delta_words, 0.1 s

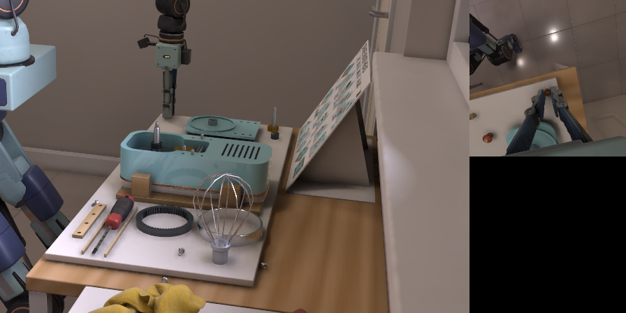R -138 606 1926, 0 100 0, 15 0 99, 16. Base. Camera 1366, 2 35 93, 100 -6 0

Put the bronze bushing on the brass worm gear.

R up 9 near 4 close 5 B500500500
